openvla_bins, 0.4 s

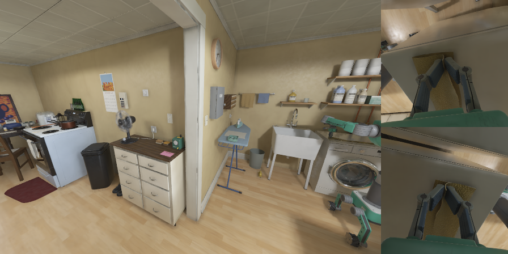R 2451 209 1577, 4 98 20, -46 20 -86, 3. L 1990 144 1811, -2 97 23, 46 -20 86, 3. Base. Camera 1519, 0 -96 -28

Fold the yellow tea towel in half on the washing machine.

128 127 129 128 128 128 29 129 128 128 128 128 128 29 128 128 128
